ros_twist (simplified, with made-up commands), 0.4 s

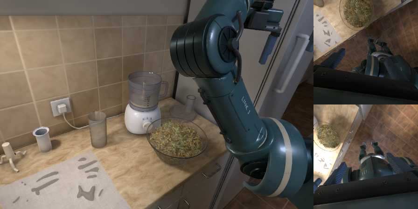R 287 13 1493, 0 0 -100, 0 -100 0, 110. L 225 278 1460, 1 1 -100, 1 -100 -1, 110. Camera -306 465 1596, 86 4 -52, 10 -99 9

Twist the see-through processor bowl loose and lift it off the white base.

right_twist: {linear: {x: 0.000, y: 0.000, z: 0.000}, angular: {x: 0.00, y: 0.00, z: 0.00}}
right_gripper: {position: 0.110}
left_twist: {linear: {x: 0.106, y: 0.122, z: -0.072}, angular: {x: 0.05, y: -0.16, z: 0.35}}
left_gripper: {position: 0.102}
